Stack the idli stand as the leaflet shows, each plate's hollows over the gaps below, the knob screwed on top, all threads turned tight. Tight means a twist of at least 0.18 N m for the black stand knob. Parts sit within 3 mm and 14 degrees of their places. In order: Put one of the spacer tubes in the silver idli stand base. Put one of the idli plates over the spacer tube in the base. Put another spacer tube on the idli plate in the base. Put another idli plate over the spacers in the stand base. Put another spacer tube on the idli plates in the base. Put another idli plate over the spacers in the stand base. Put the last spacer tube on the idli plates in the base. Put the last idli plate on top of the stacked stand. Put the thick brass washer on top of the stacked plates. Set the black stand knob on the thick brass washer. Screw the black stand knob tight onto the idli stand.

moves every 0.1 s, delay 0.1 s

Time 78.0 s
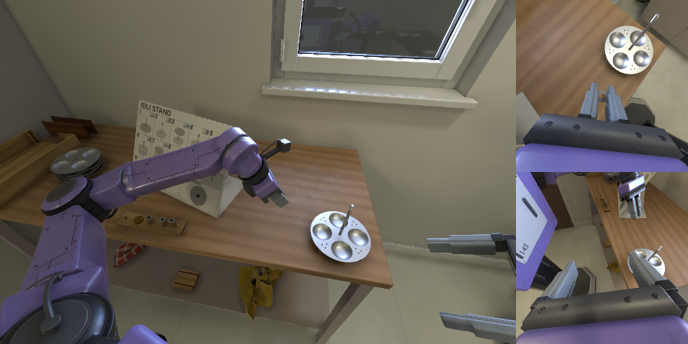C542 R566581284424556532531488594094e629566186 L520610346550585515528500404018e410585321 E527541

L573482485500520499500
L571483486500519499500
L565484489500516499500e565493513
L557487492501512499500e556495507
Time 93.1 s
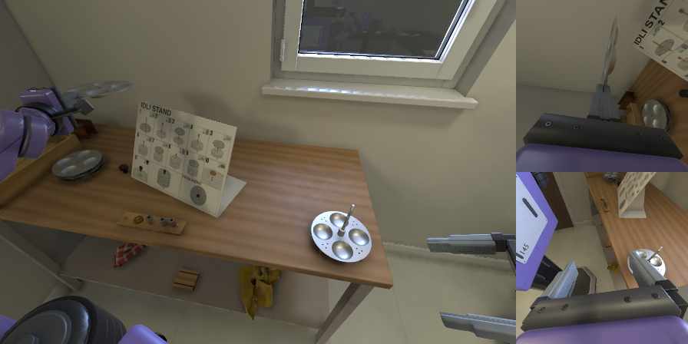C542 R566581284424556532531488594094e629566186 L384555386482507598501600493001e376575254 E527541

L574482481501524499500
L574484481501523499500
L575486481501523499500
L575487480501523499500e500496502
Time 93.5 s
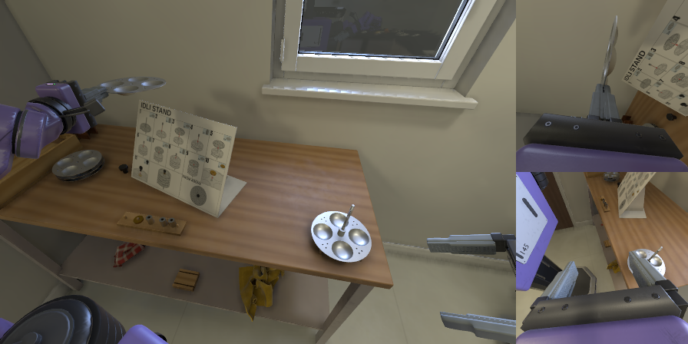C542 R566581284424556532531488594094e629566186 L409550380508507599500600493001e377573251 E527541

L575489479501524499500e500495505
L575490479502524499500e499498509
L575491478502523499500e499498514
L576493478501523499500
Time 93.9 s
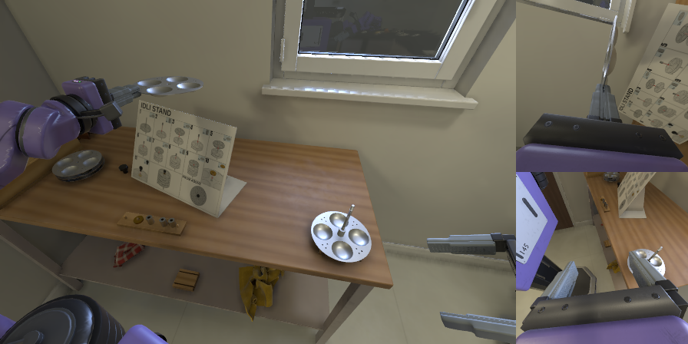C542 R566581284424556532531488594094e629566186 L433547374533507594498600494001e377571252 E527541

L576495478501523499500
L576496478501524499500
L575498477501524499500
L575500477501524499500e503502540
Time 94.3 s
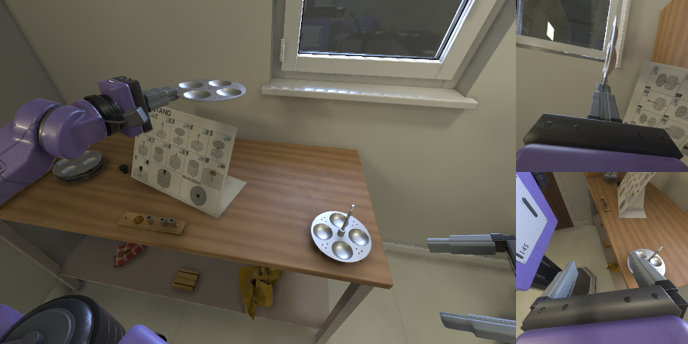C542 R566581284424556532531488594094e629566186 L458546367556506583497600495001e376571260 E527541

L575502477501523499500e505500543
L575504476501523499500e508501547
L574507476501523500500e512501550
L573510476500523500500e514503552
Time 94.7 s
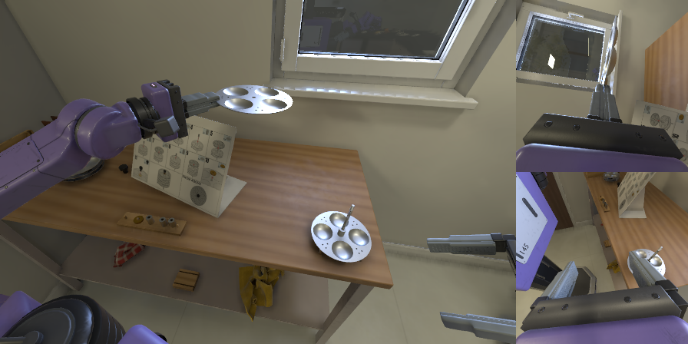C542 R566581284424556532531488594094e629566186 L482547359575506565496600496001e377572273 E527541

L572514476500523499500
L571517476500522499500
L569523478500517499500
L566528479500511500500
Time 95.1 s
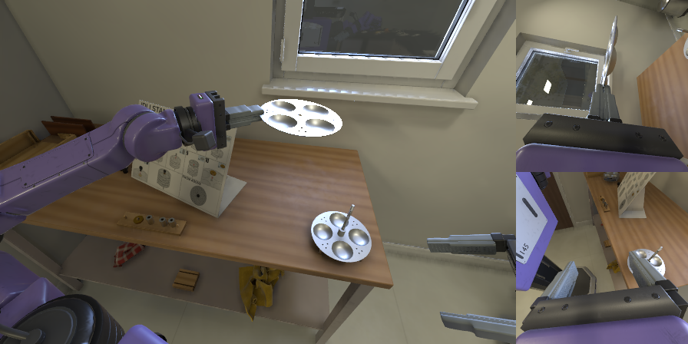C542 R566581284424556532531488594094e629566186 L505551352589506545495600498001e383573290 E527541

L563534481
L559539482
L554545484e537524540
L548550486e535532534
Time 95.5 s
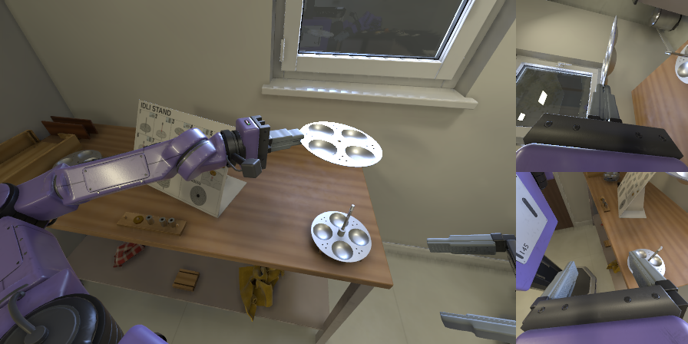C542 R566581284424556532531488594094e629566186 L525563346592507539494600498001e393576306 E527541

L540557489
L532561491
L523560493
L516556494500500499500
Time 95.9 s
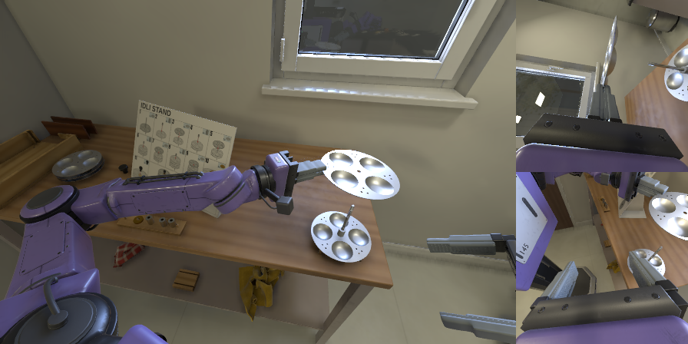C542 R566581284424556532531488594094e628566186 L538581343592506539494600498001e404586316 E527541

L509548496
L505541497
L503533499
L502526499e503520494
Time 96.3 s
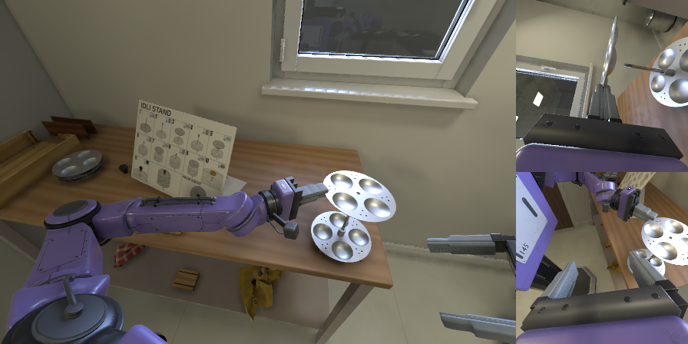C542 R566581284424556532531488594094e629566186 L542596342592505539495600498001e407597316 E527541

L501520500
L500515500
L499509500
hold
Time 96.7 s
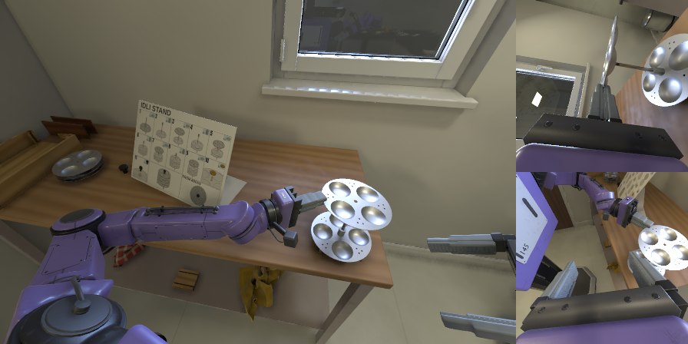C542 R566581284424556532531488594094e629566186 L542603342592506539495600498001e408602314 E527541

hold
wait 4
L500500500500500499500
hold
hold
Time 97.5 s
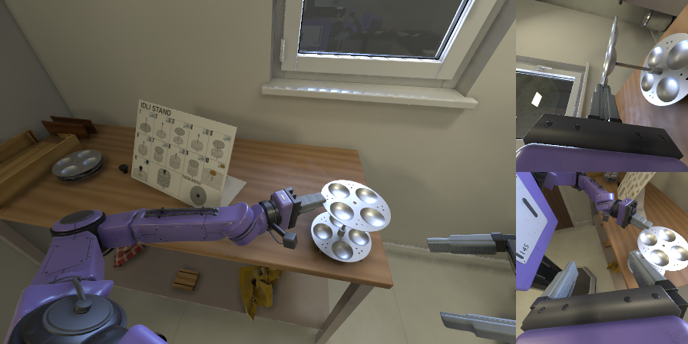C542 R566581284424556532531488594094e629566186 L542604342592506539495600498001e407602314 E527541

hold
hold
L499502500
L499505500
L499508500
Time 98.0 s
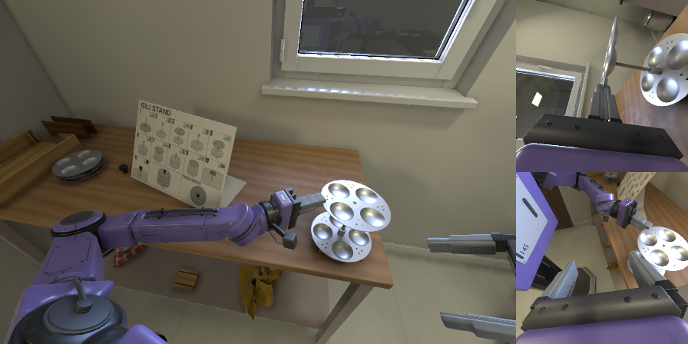C542 R566581284424556532531488594094e629566186 L542604342592505539495600498001e407603314 E527541

L500510500
L501512500
L501513500
L501511500
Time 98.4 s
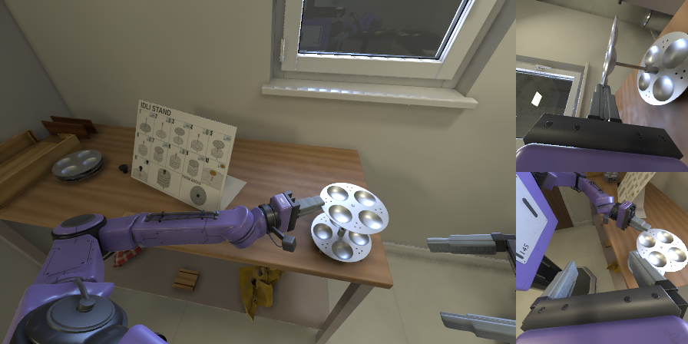C542 R566581284424556532531488594094e629566186 L542607342592505539495600498001e407605313 E527541

L500508500
L498504499
L497503499
L498503499
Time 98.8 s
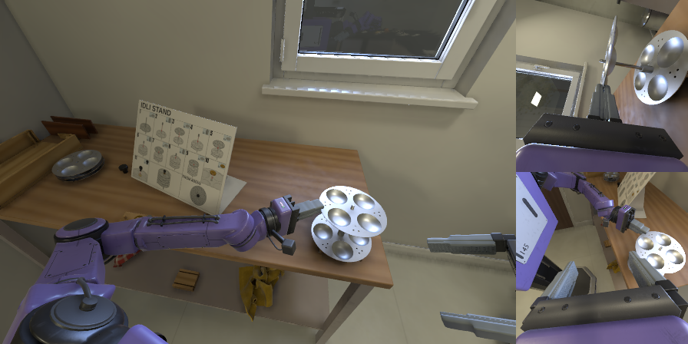C542 R566581284424556532531488594094e629566186 L542610342592505539495600498001e408607312 E527541

L500503500
L500503500
hold
hold
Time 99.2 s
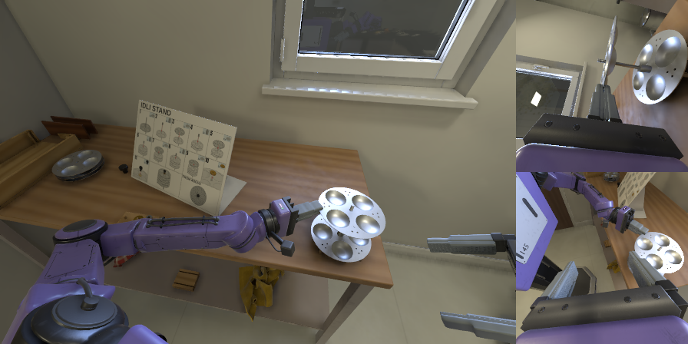C542 R566581284424556532531488594094e629566186 L541611342592505539495600498001e407607311 E527541

hold
hold
L500511500
L500523500
L500534500
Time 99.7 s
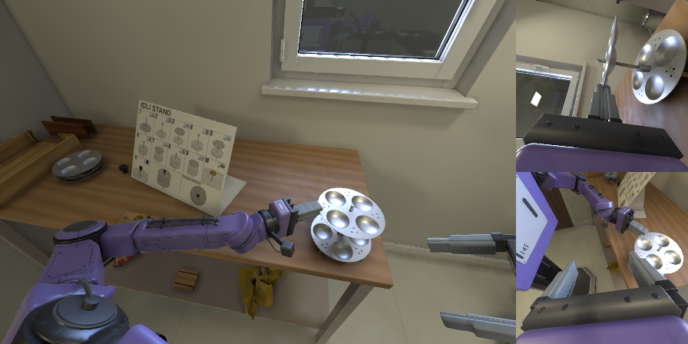C542 R566581284424556532531488594094e629566186 L541612342592505539495600498001e407608311 E527541

L500540500
L500538500
L500535499
L500527500
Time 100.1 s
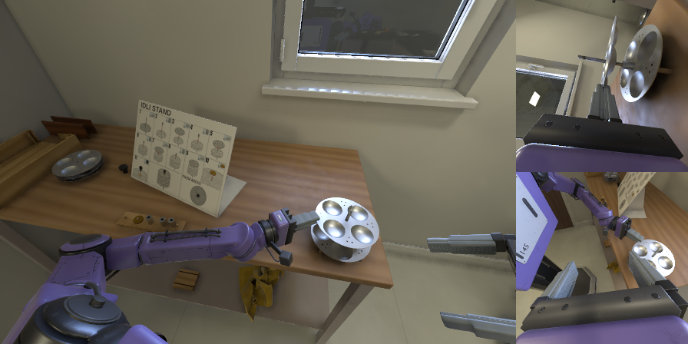C542 R566581284424556532531488594094e629566186 L541623342592505538495600498001e408615306 E527541

L500521500500500500515
L500514500
L498510499
L489505495
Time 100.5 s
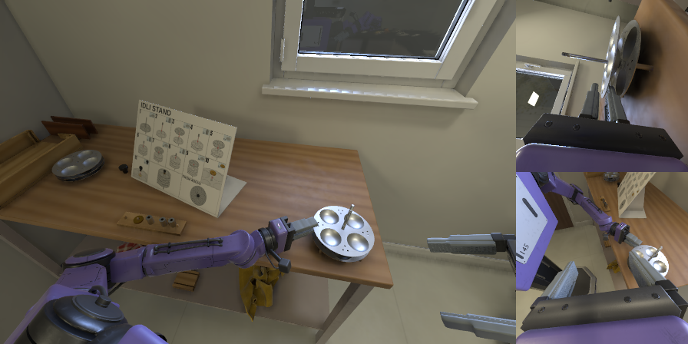C542 R566581284424556532531488594094e629566186 L541631342592505538495600498016e409621302 E527541

L480501492
L477493495497498500500
L478484502494495500500
L479473516489491499500e484463517
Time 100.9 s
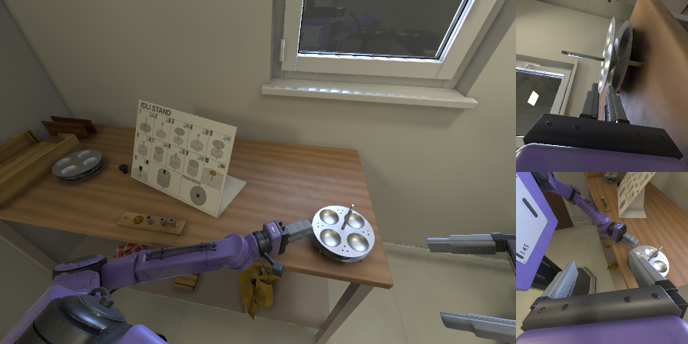C542 R566581284424556532531488594094e629566186 L537632340592505539495600497016e405621298 E527541

L478466529486487499513e485451525
L474463539483484499500e486447524
L470463543483482499500e487446520
L467464543483481500500
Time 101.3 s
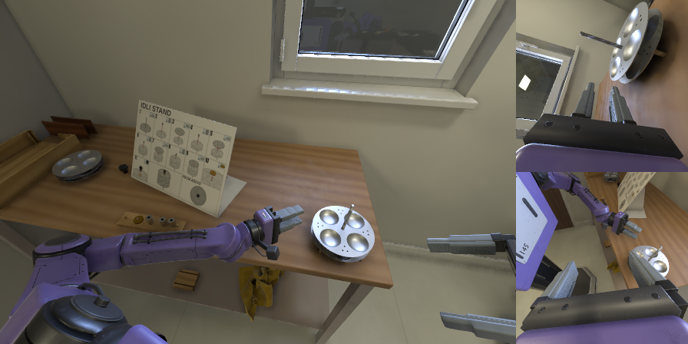C542 R566581284424556532531488594094e628566186 L530623347587510548498599483029e400607304 E527541

L465465541483480501500
L464465538484480501500
L463465535484480501500
L462464532485479501500
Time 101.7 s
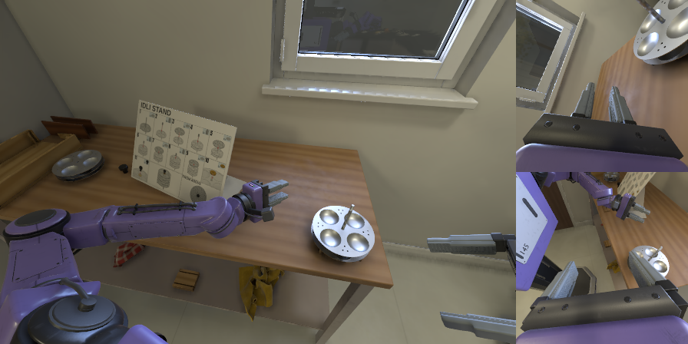C542 R566581284424556532531488594094e629566186 L519611361575521563503594465029e396592307 E527541

L460464529485479501500
L458464526485479500500
L457464523486479500500
L455463520486478499500
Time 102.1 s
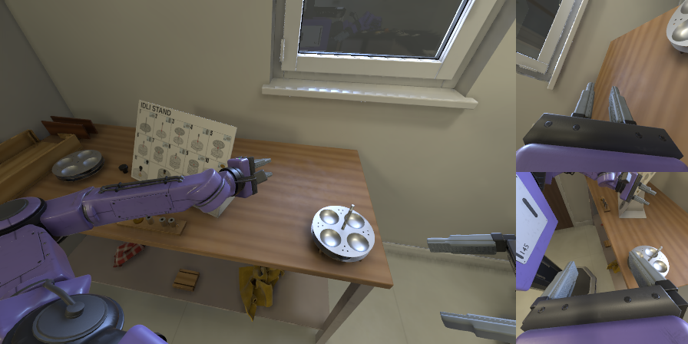C542 R566581284424556532531488594094e629566186 L506599371559533574512587451029e393584306 E527541

L453463517486478499500
L450463513486478498500
L449464509486479497500
L446465505486479496500
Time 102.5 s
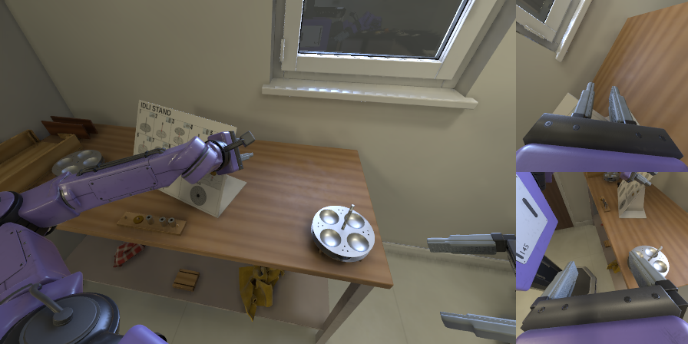C542 R566581284424556532531488594094e629566186 L491588377541544580526578443029e391579304 E527541

L444466501486480495500
L441470497485480494500
L439473493485481493500
L438480488484481492500e484491474
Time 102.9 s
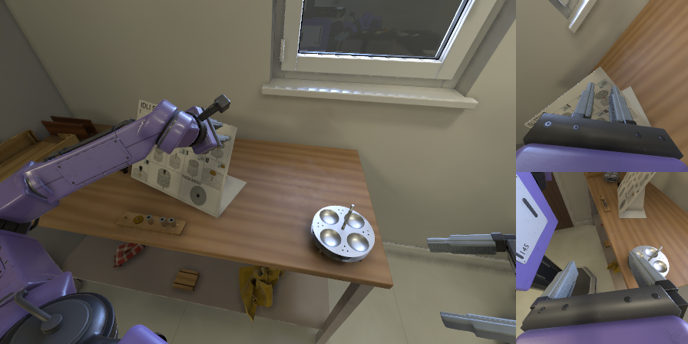C542 R566581284424556532531488594094e629566186 L474577377525555579543567440029e388574300 E527541

L437486484484482491500e483496470
L437495480483483489500e482501465
L437504477483484489500
L440516475482486488500
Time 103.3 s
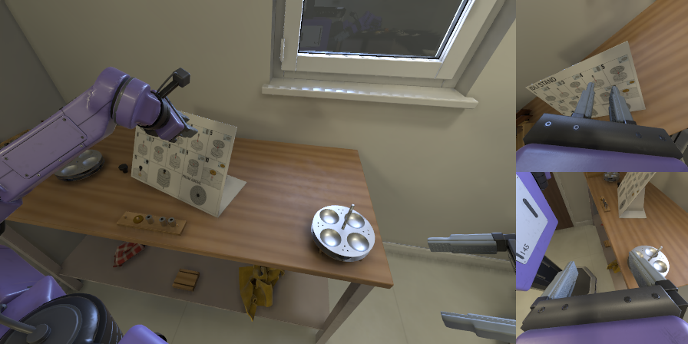C542 R566581284424556532531488594094e629566186 L454571373516567573561551440029e383572290 E527541

L444526475482486488500
L450535476481487487500
L456542476481488487500
L462550478482491488500
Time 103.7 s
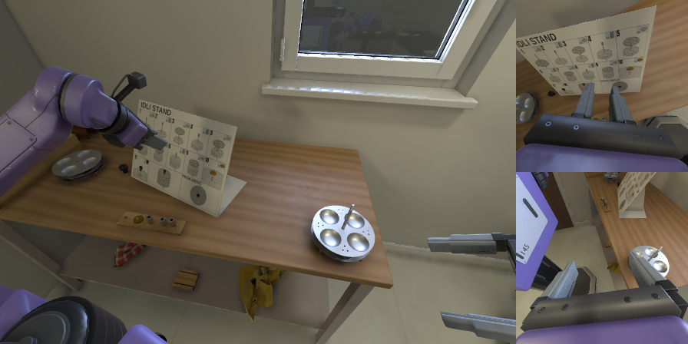C542 R566581284424556532531488594094e629566186 L436578365516578561576529442029e378574275 E527541

L466555480484494489500
L471561483489498491500
L476565485493501493500e500512461
L481568488496503494500e501512464
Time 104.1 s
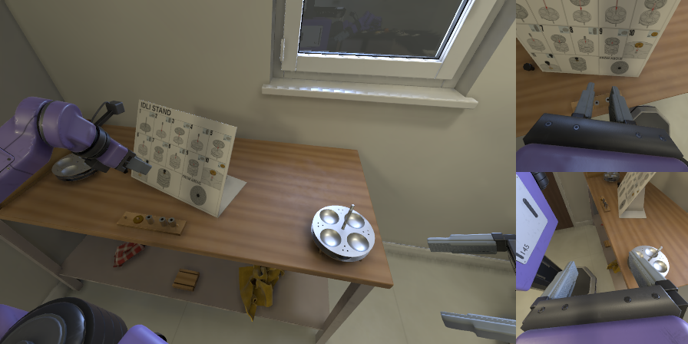C542 R566581284424556532531488594094e629566186 L424595358522585548583509445029e376577262 E527541

L485568490498504495500e503511472
L489563493498504496500e502511479
L493556495499503497500e502509486
L496546497
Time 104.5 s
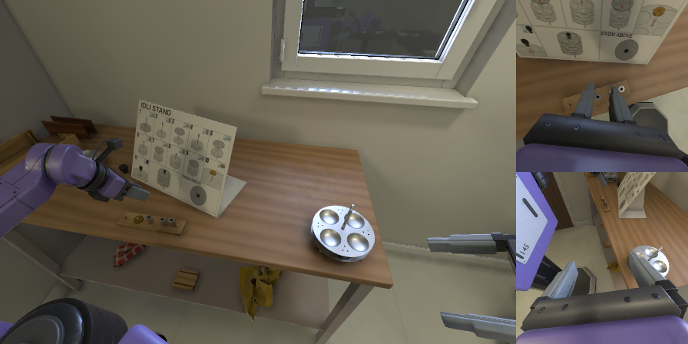C542 R566581284424556532531488594094e629566186 L418616355529585544581502442029e377582252 E527541

L498536498
L499528499
L499522499
hold
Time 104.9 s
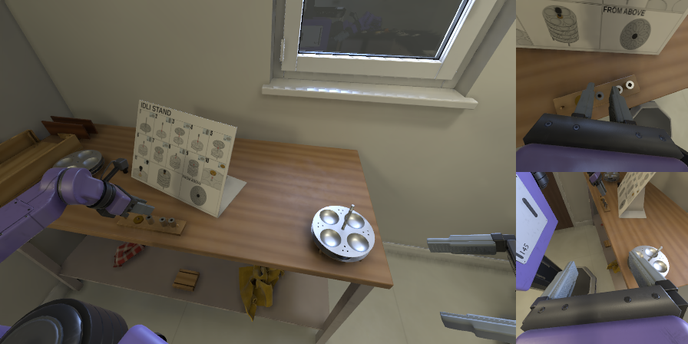C542 R566581284424556532531488594094e629566186 L417630354531585543580500441029e377584250 E527541

L500507500
hold
hold
hold
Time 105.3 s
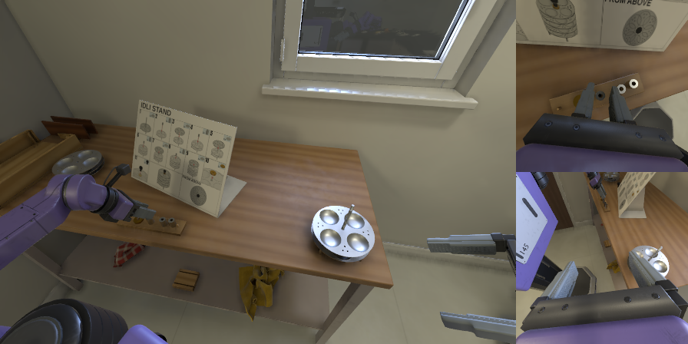C542 R566581284424556532531488594094e629566186 L417633354531585543580500441029e377584250 E527541

L500507500
L500514500
L500519500
L500520500
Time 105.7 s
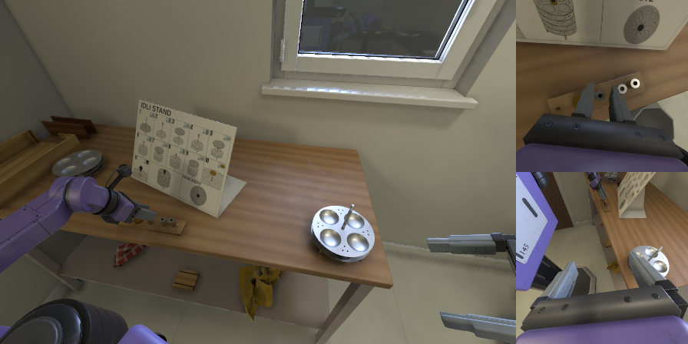C542 R566581284424556532531488594094e629566186 L417636354531585543580500441029e377584250 E527541

L500516500
L500512500
L500507500
hold
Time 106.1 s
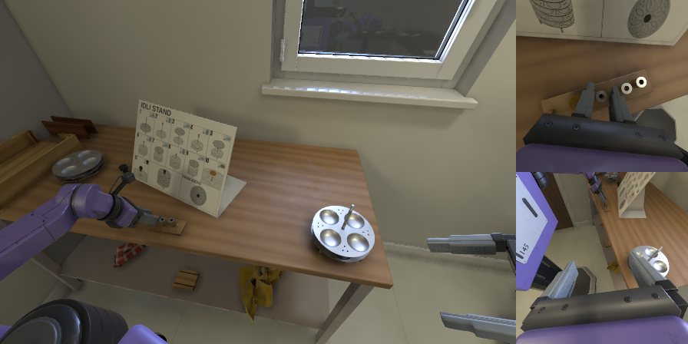C542 R566581284424556532531488594094e629566186 L417641354531585543580500441029e377585250 E527541

hold
L500500499500500500471
hold
hold
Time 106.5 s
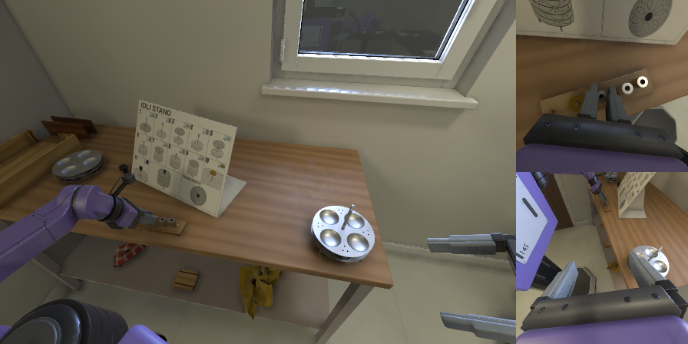C542 R566581284424556532531488594094e629566186 L417642354531585543581500441017e377585250 E527541

L500500500
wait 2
L500490500
L503479500
L514471501500502500500
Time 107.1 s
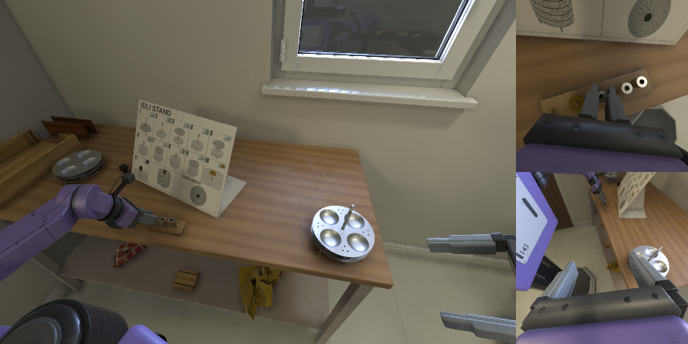C542 R566581284424556532531488594094e629566186 L417640354531585543581500441017e377585250 E527541

L529469502500504500500
L546471503500506500500
L558474504500508500500
L565477503500509500500e498492538
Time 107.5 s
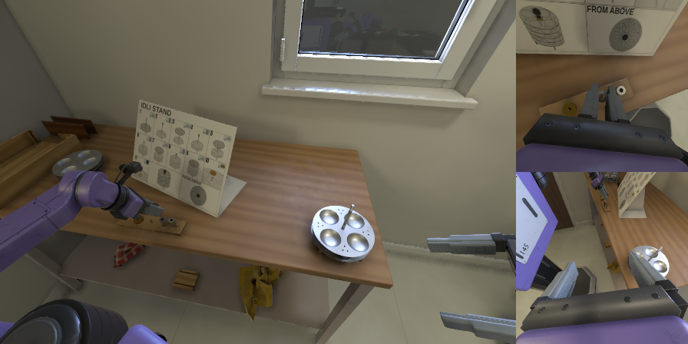C542 R566581284424556532531488594094e629566186 L427631355533585541578500437017e377584253 E527541

L568479501500509499500
L570481499500509499500
L571482498500509499500
L571484497500509500500
